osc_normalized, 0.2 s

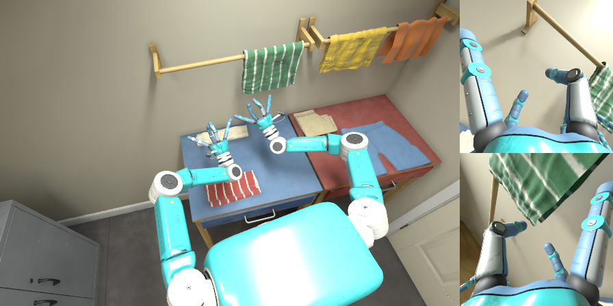R 647 -161 1103, 83 25 49, 47 16 -87, 44, tips 0 -29 123, 96 0 109, 0 28 123, -96 0 108. L 600 46 1098, 86 10 49, -49 -9 87, 44, tips 0 28 123, 96 0 108, 0 -29 123, -92 0 112. Base. Camera -52 158 1868, 54 -15 -83, -34 -94 -5

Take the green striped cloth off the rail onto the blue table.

[-0.010, 0.000, 0.006, 0.000, 0.000, 0.000, 0.30, 0.000, 0.000, 0.000, 0.000, 0.000, 0.000, 0.000, 0.000, 0.000, 0.000, 0.000, 0.000, -0.010, 0.000, 0.006, 0.000, 0.000, 0.000, 0.30, 0.000, 0.000, 0.000, 0.000, 0.000, 0.000, 0.000, 0.000, 0.000, 0.000, 0.000, 0.000, 0.041, 0.014, -0.075]
